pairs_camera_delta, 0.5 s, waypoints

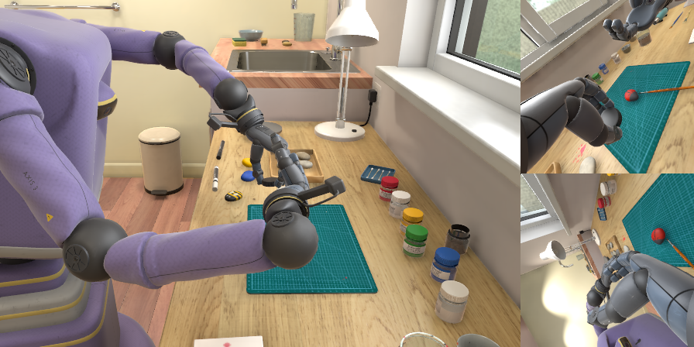R 38 -34 692, -25 -85 46, 31 38 87, 64, tips 17 0 106, 26 80 107, 7 80 107. L 23 12 881, 6 97 23, -87 -7 49, 31, tips 17 -15 106, 26 -61 106, 7 -61 106. Camera 471, 1 -91 -42

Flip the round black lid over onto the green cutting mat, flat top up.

R: position x=+0 y=+0 z=-1 rotation rx=-0.1 ry=+0.0 rz=+0.0 grip=+1 thumb thumb_x=+0 thumb_y=+0 thumb_z=+0 index index_x=+0 index_y=+0 index_z=+0 middle middle_x=+0 middle_y=+0 middle_z=+0 | L: position x=+2 y=+51 z=+16 rotation rx=+10.1 ry=+0.5 rz=+2.6 grip=-15 thumb thumb_x=+0 thumb_y=-10 thumb_z=-1 index index_x=+0 index_y=+8 index_z=-2 middle middle_x=+0 middle_y=+3 middle_z=-1
